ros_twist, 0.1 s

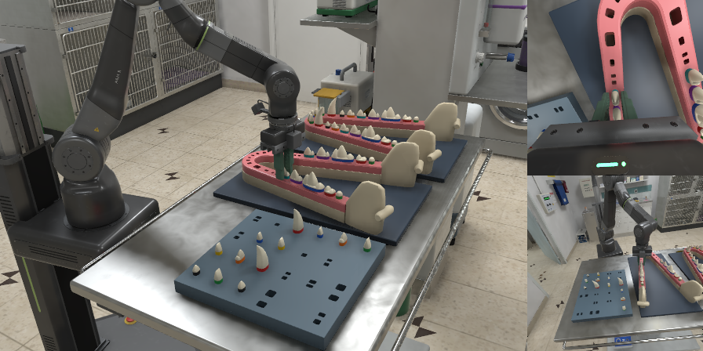R 521 163 937, 0 0 -100, 37 93 0, 21. Base. Camera 907 -880 1494, -35 82 -45, 93 37 -5

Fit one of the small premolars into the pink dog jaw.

twist: {linear: {x: 0.010, y: -0.009, z: 0.072}, angular: {x: 0.00, y: 0.02, z: -0.09}}
gripper: {position: 0.021}
cmd_vel: {linear: {x: 0.000, y: 0.000}, angular: {z: 0.00}}
